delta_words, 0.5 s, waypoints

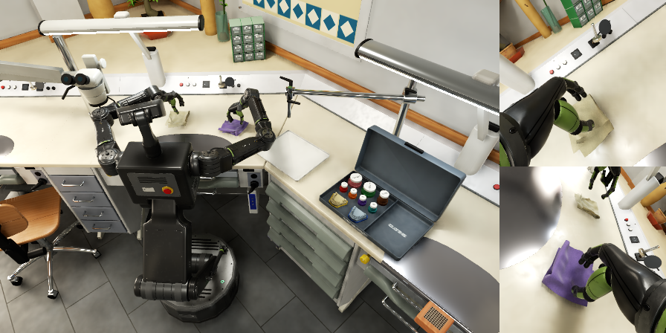R -151 1179 1524, 0 100 0, -88 0 47, 48, tips 15 15 124, 24 78 125, 7 78 125, -10 40 66, -21 39 60. L -485 1135 1618, 21 98 4, -25 10 -96, 51, tips 15 -14 125, 24 -80 126, 6 -80 125, -10 -40 66, -22 -39 59. Base. Camera 1235, -4 71 70, 100 6 0

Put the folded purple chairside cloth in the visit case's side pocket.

R right 0 open 1t500500500i500500500m500500501r500500500l500500500 L left 28 down 53 away 29 tipnear 2 ccw 11 tipleft 11 close 2t500499500i500500500m500500500r500500500l500500500 B500500500
